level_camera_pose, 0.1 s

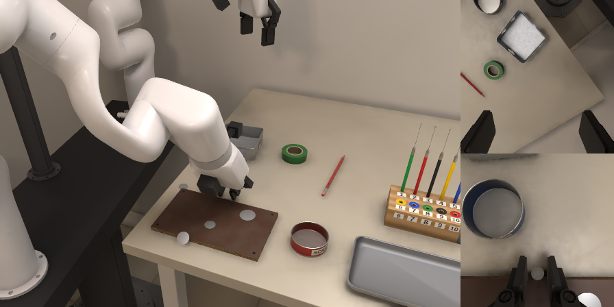R -11 529 669, 17 88 43, 93 0 -37, 23. L 60 296 951, 0 100 -1, -46 1 89, 89. Camera 566, 0 55 83, 100 1 0
R497632417517588543593500463023 L515574488500600499454501589089

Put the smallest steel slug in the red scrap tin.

R498633417518588544593500462023
